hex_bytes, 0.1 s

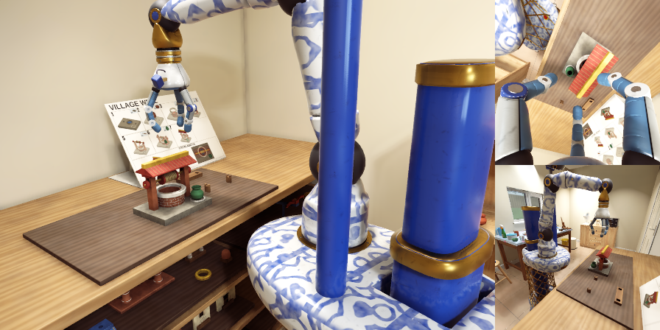R -186 177 918, 0 100 1, -80 -1 61, 69, tips 0 -43 147, 37 21 147, -37 21 147. Base. Camera 1287, -1 30 95, 100 3 0

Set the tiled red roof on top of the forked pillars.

8017D07E9800800800824800800800800800800800800800800800800
